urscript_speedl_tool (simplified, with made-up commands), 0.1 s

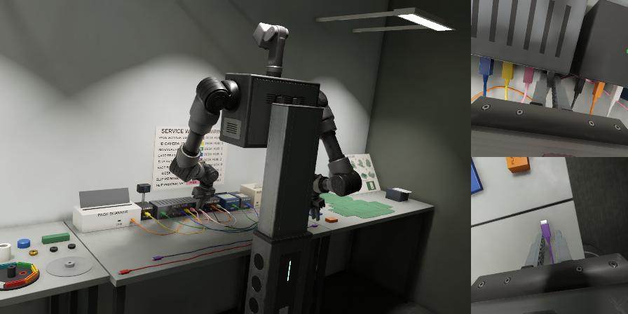R 482 621 1961, 28 94 21, 60 0 -80, 19. L -127 630 1972, -19 95 25, 78 0 62, 11. Base. Camera 1436, 2 17 98, 99 -10 0

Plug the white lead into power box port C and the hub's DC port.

right: speedl(in_tool([0.000, 0.000, 0.000, 0.00, 0.00, 0.00]), a=5)
right: rq_move(211)
left: speedl(in_tool([0.013, 0.001, 0.007, 0.00, 0.00, 0.00]), a=5)
left: rq_move(195)
set_base([0.000, 0.000, 0.00])
